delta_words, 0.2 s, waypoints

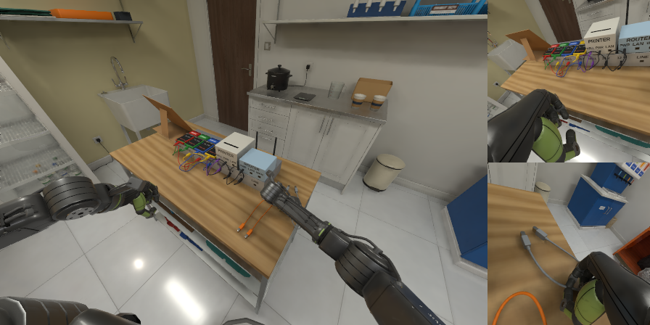R 193 626 429, -3 98 17, 99 2 11, 0, tips 18 37 105, 20 48 107, 7 44 64, -10 40 58, -21 41 52. L -272 430 306, 25 97 3, 17 -1 -99, 10, tips 17 -29 106, 18 -64 108, 7 -43 74, -10 -41 66, -21 -39 60. Base. Head 16 39. Camera 627, 0 63 78, 100 0 0

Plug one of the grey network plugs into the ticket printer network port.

R up 8 open 1t500504499i501496498m500501498r499501499l500501499 L right 0t500500500i500500500m500500500r500500500l501500499 B500500500
